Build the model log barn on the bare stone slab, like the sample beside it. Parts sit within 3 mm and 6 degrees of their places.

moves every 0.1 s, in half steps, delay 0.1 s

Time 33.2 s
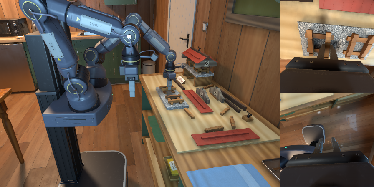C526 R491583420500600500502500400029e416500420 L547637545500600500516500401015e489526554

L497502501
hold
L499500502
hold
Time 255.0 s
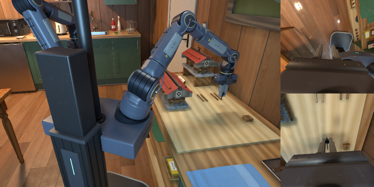C526 R610621492500600500599500516011e543519477 L401583540500600500593500464029e380499469

R408468561e432464507
R409468559e435468504
R412468559e437474504
R411470561
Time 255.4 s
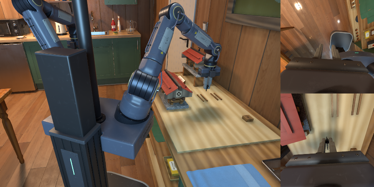C526 R591614505500600500599500516011e529512478 L401583540500600500593500464029e380499469

R412470559
R410470558
R412470559e442488504
R412470559e442492507
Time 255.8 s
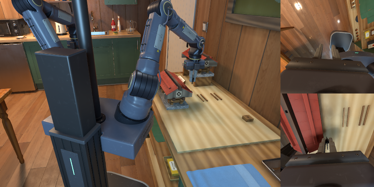C526 R572608518500600500599500516011e517508478 L401583540500600500593500464029e380499469

R421474553e449496507
R435476543
R448482535
R458486527
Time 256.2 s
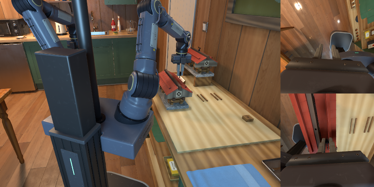C526 R557603528500600500599500516011e508507478 L401583540500600500593500464029e380499469

R468492519
R476494515500498500500
R483496510
R488498507
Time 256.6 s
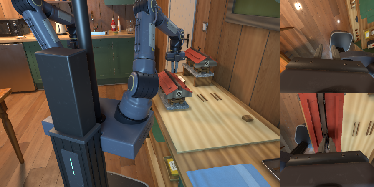C526 R550601533500600500599500517011e505508479 L401583540500600500593500464029e380499469

R492500504
R494502501
R498504499
hold
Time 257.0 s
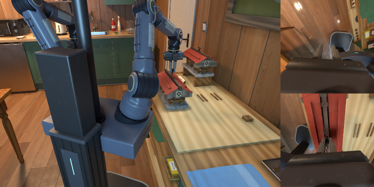C526 R549602534500600500599500517011e505508479 L401583540500600500593500464029e380499469

R501502498
hold
hold
R501500496
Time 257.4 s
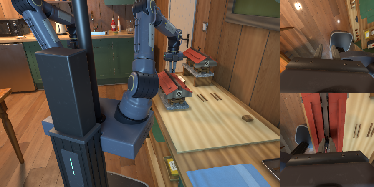C526 R549602534500600500599500517011e505508480 L401583540500600500593500464029e380499469

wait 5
R501500498
hold
hold
R501498498
hold
hold
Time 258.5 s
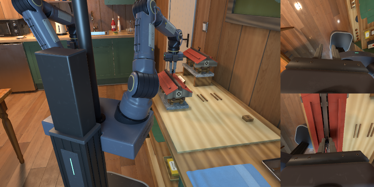C526 R549603534500600500599500517011e505508480 L401583540500600500593500464029e380499469

R501506498
R501514498
R501514498
R498508499
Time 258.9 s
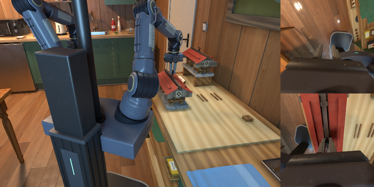C526 R549605534500600500599500517011e505509481 L401583540500600500593500464029e380499469

hold
hold
R501498498
R501494498
